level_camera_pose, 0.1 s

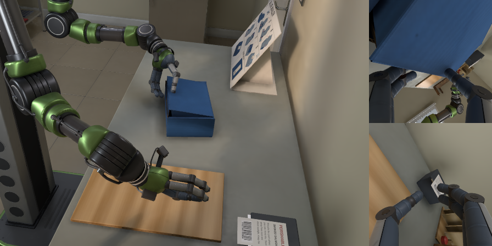R 78 640 594, 95 32 -5, 27 -86 -43, 26, tips 0 -22 145, 12 20 146, -12 21 146. L -22 663 1095, 13 70 -71, 71 -56 -42, 50, tips 0 34 145, 12 -33 146, -12 -33 146. Base. Camera 757, 4 59 81, 100 -7 0
R520660398595532495527414457026t500500500i500500500m500500500 L495666524513570429571444458050t500500500i500500500m500500500 B500500500

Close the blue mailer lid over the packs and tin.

R522665389597521488520403489026 L494671524516571432569442456047t500497500i500501500m500501500
